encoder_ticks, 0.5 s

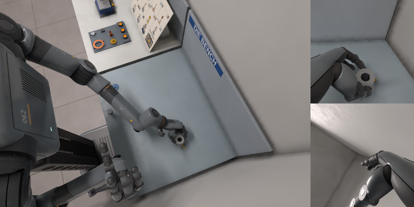R joints -32 12 -7 136 2 62 95, 303 -244 1372, 10 70 70, 26 -70 66, 96, tips 17 -13 122, 29 106 123, 6 107 125, -18 107 121. L joints 31 -1 -68 55 -10 -32 113, 539 -196 845, 0 -62 -79, -99 -14 10, 24, tips 17 -19 123, 26 -74 125, 6 -45 63, -14 -42 56. Torso joints 814. Camera 402 -292 1772, 9 32 -94, 94 -35 -3
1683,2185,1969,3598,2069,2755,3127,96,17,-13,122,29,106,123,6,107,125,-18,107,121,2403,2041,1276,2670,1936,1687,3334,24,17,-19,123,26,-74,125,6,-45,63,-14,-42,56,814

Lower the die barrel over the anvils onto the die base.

1682,2185,1968,3599,2068,2756,3127,96,17,-13,122,29,106,124,6,107,125,-18,107,121,2400,2042,1275,2659,1927,1699,3344,8,23,-46,116,24,-48,117,6,-45,63,-13,-42,56,815
